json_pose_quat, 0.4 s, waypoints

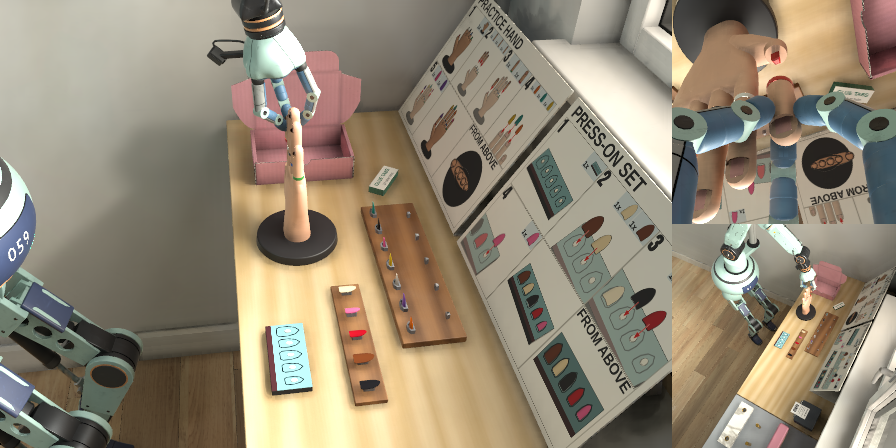R 450 161 196, 21 6 -98, 61 77 17, 15, tips 0 -15 146, 13 8 146, -14 8 145. Camera 586 -786 747, -5 78 -62, 100 8 2
{"arm": {"position": [0.450, 0.161, 0.196], "rotation": [0.088, 0.330, 0.938, 0.061], "gripper": 0.015, "thumb": [0.000, -0.015, 0.146], "index": [0.013, 0.008, 0.146], "middle": [-0.014, 0.008, 0.145]}}

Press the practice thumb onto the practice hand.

{"arm": {"position": [0.449, 0.161, 0.191], "rotation": [0.089, 0.330, 0.938, 0.061], "gripper": 0.000, "thumb": [0.000, -0.004, 0.140], "index": [-0.001, -0.001, 0.138], "middle": [-0.001, 0.000, 0.138]}}
